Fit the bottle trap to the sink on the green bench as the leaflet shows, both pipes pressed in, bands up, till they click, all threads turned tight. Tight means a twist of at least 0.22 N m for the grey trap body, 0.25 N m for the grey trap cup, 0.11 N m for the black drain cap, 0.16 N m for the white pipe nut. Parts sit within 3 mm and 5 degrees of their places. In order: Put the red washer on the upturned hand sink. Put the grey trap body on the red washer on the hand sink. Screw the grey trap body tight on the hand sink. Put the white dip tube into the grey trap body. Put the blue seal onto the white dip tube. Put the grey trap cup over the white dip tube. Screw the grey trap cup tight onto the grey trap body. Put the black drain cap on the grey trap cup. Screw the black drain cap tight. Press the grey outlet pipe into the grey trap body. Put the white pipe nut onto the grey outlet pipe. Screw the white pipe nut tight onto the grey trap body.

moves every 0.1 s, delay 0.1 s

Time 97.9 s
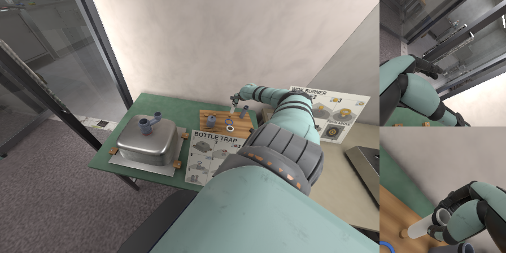C551 R585646423501600500511500599018t512523604i518554605m504553605e591569334 L393572288532490594590473467081t513510603i518411604m503411605e414614181 E454549

R500497499
hold
R500497499
R497486499502498500500
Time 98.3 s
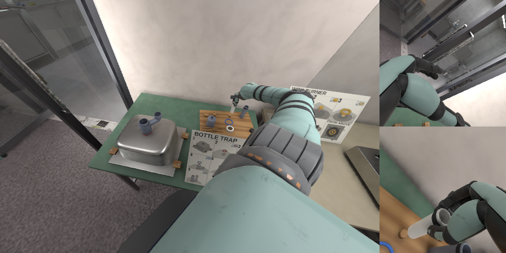C551 R585645423501600500511500599018t512523604i518554605m504553605e591568334 L393572288532490594590473467081t513510603i518411604m503411605e414614181 E454549

R492473499504497499500
R483464499506495498500
R474461499508493498500
R466463499509491498500
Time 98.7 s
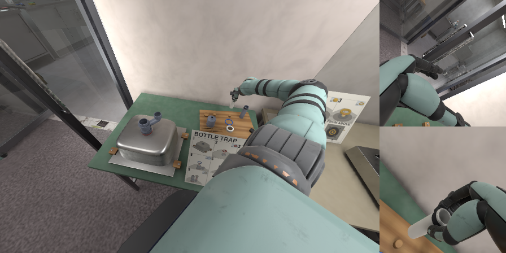C551 R578632424503600509503491599018t512523604i518554605m504553605e594556333 L393572288532490594590473467081t513510603i518411604m503411605e414614181 E454549

R461466499509491499500t502512497i499491497
R457470498509491499500
R455474497509491499500
R455476495509491500500
